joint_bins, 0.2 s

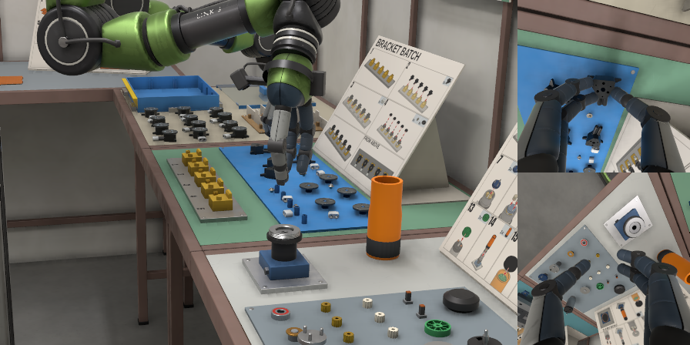R joints 29 -7 115 -42 -107 -99, 333 -441 993, 0 0 -100, 55 84 0, 38, tips 0 -28 145, 12 27 147, -12 27 147. L joints 16 9 71 11 -41 163, 562 350 833, 0 1 -100, 100 9 0, 20, tips 0 19 144, 12 -23 146, -12 -14 145. Torso joints 778. Base. Camera 13 -1514 1311, 24 93 -28, 97 -25 2

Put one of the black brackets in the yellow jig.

128 128 128 128 128 128 78 128 128 128 128 128 128 128 128 128 130 118 156 141 106 107 9 128 128 128 128 128 128 128 129 128 128 128 128 128
